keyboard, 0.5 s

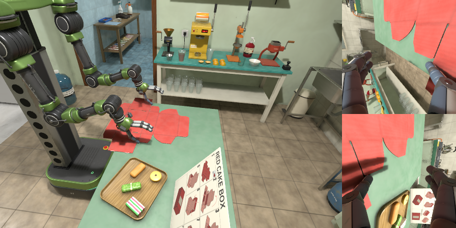R -122 685 693, 82 57 -9, 57 -82 -6, 116, tips 0 -67 146, 12 66 147, -12 66 147. L -79 685 1075, 81 57 -9, -57 82 6, 116, tips 0 68 145, 12 -66 147, -12 -66 147. Base. Camera 1534, 2 61 79, 100 -4 0

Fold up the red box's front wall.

R> a50 r30 w27 i4 l5 x42 thumb 0 19 1 index 0 -16 0 middle 0 -16 0 L> a25 r20 s39 k11 q13 j4 x20 thumb 0 -10 1 index 0 6 1 middle 0 6 1
